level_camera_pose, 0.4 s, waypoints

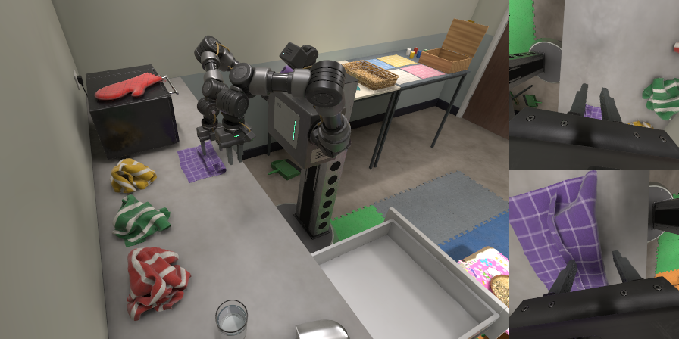R -187 779 1108, 0 100 0, 90 0 43, 66. L -64 610 813, 0 100 0, -90 0 -43, 24. Camera 1739, 0 63 78, 100 0 0
R453695527500600500590500543066 L484652453500600500410500457024

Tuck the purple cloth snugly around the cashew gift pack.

R452699527500600500590500543066 L484653453
